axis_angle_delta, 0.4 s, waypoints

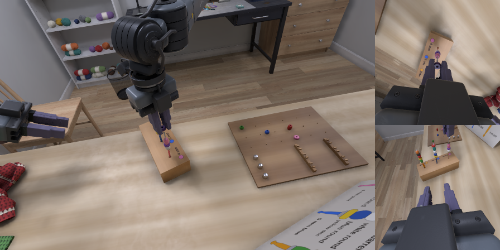R 210 -225 191, 6 85 -52, 100 -7 0, 30. L 297 22 181, 0 0 -100, 36 -93 0, 15. Base. Camera 648 17 512, -70 14 -70, 29 95 -10

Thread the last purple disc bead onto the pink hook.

right position: 0.0 0.0 0.0
left position: 0.0 -0.2 -3.2; rotation: -0.69 -0.73 -0.01 0.1; gripper: 2.7
base: 0.0 0.0 0.0
